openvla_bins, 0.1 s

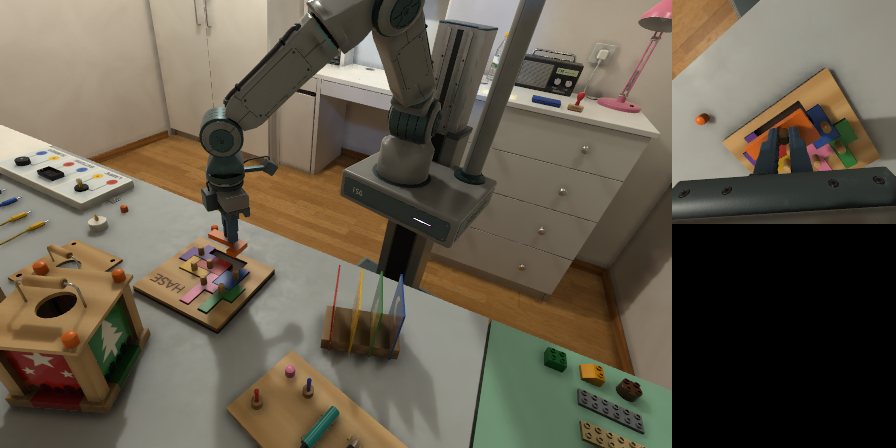R -220 21 751, -10 80 58, 55 54 -64, 11. Base. Camera 560, 10 -81 -58

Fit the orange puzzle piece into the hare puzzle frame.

127 130 129 128 129 128 0 128 128 128
